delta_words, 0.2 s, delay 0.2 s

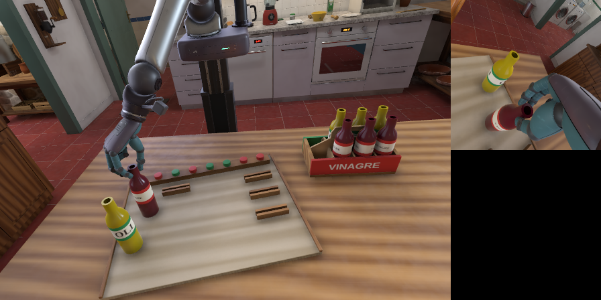R -291 382 483, 0 100 -1, -72 -1 -69, 17, tips 16 29 124, 24 61 125, 6 61 125, -10 40 63, -21 39 56. Base. Camera 559, -7 58 81, 99 12 0

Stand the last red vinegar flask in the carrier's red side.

R right 30 up 38 away 6 ccw 3 close 16t501520494i498490497m499489495r500500496l500500497
